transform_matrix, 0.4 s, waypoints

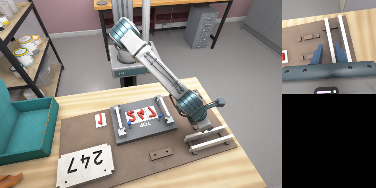R 686 255 120, 3 58 -82, 100 -4 1, 30. Base. Camera 953 -96 702, -64 13 -76, 20 98 0
matrix: 0.026 0.999 0.025 0.686 0.816 -0.035 0.578 0.255 0.578 0.006 -0.816 0.120; gripper: 0.030
base: 0.000 0.000 0.000

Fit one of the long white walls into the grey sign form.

matrix: -0.065 0.997 -0.035 0.696 0.817 0.073 0.572 0.264 0.573 0.008 -0.819 0.101
